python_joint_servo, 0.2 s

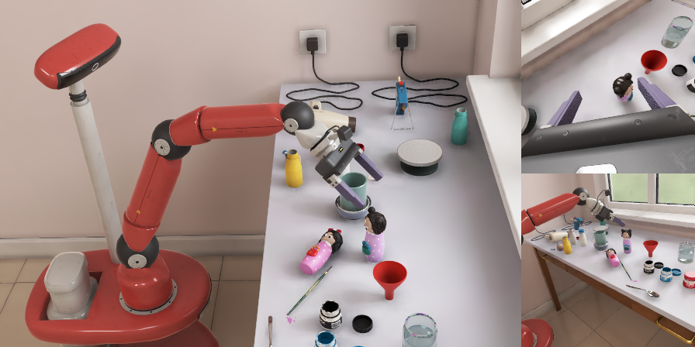R joints -11 18 -32 62 4 54 -173, 678 -157 932, 68 -31 -66, -41 -91 1, 101. Torso joints 186. Camera 617 -1492 1942, -11 81 -58, 99 7 -8
arm.servo_j([-0.184, 0.314, -0.558, 1.087, 0.068, 0.939, -3.016])
arm.gripper.move(0.101)
torso.move(0.186)

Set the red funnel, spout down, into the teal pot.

arm.servo_j([0.115, 0.362, -0.246, 0.967, -0.015, 0.987, -3.010])
torso.move(0.187)
